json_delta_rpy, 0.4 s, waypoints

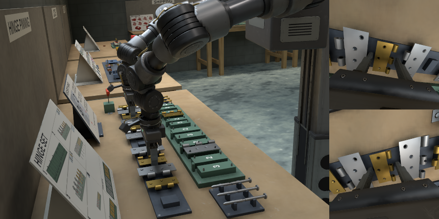R 627 -225 20, 2 -9 -100, 24 -97 9, 62. L 516 230 21, 1 -8 -100, 23 -97 8, 62. Base. Camera 439 1233 514, 3 -95 -31, -100 -1 -6

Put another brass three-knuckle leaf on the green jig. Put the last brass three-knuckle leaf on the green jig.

{"right": {"position": {"x": 0.6, "y": 0.3, "z": -0.5}, "grip": 0.37}, "left": {"position": {"x": 0.5, "y": 0.1, "z": 0.0}, "grip": 0.37}}
